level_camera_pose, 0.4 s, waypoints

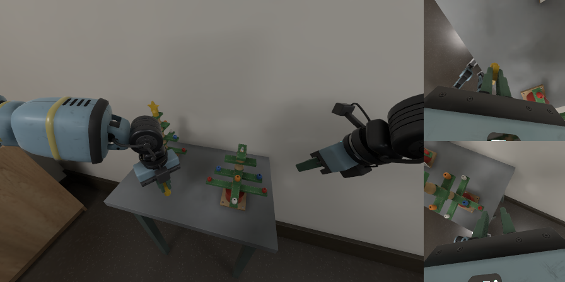R 252 283 256, -20 87 46, 92 0 39, 26. L -151 400 268, 0 100 0, 81 -1 59, 9. Base. Head 0 38. Camera 1298, 0 62 79, 100 0 0
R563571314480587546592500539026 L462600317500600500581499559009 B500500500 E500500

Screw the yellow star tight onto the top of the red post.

L492572320500600500571500571000
